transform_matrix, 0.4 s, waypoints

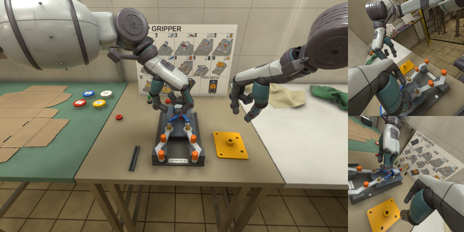R 663 -193 113, 0 0 -100, 87 50 0, 11, tips 21 36 153, 23 79 155, 8 55 93. L 679 19 97, -4 0 -100, 18 98 0, 9, tips 24 -37 133, 26 -79 135, 9 -54 92. Base. Camera 266 2 391, 80 2 -60, 2 -100 0
right matrix: -0.496 0.868 -0.001 0.663 0.868 0.496 0.001 -0.193 0.001 0.000 -1.000 0.113; gripper: 0.011; thumb: 0.021 0.036 0.153; index: 0.023 0.079 0.155; middle: 0.008 0.055 0.093
left matrix: -0.982 0.184 -0.043 0.679 0.184 0.983 0.003 0.019 0.042 -0.004 -0.999 0.097; gripper: 0.009; thumb: 0.024 -0.037 0.133; index: 0.026 -0.079 0.135; middle: 0.009 -0.054 0.092
base: 0.000 0.000 0.000

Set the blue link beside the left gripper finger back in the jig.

right matrix: -0.497 0.868 -0.001 0.663 0.868 0.497 0.002 -0.193 0.002 0.000 -1.000 0.113; index: 0.023 0.080 0.154; middle: 0.008 0.055 0.092
left matrix: -0.927 0.372 -0.049 0.709 0.372 0.928 0.022 0.014 0.053 0.002 -0.999 0.090; middle: 0.008 -0.054 0.093
